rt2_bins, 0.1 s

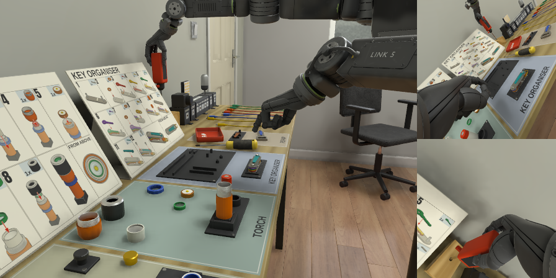R 683 -538 253, -6 -5 -100, 87 -49 -3, 36, tips 13 12 105, 18 61 105, 4 61 106, -11 61 102, -23 73 92. L 437 46 120, 12 -12 -99, -71 68 -17, 0, tips 27 -65 79, 24 -92 102, 5 -34 54, -8 -31 49, -18 -32 46. Base. Camera 661 693 307, -12 -95 -27, -99 13 -1

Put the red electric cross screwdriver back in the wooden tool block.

0 128 128 124 128 128 128 189 128 128 128 128 128 128 128 128 128 128 128 128 128 128 128 128 128 128 128 128 128 255 128 128 128 128 128 128 128 128 128 128 128 128 128 128 128 128 128 128
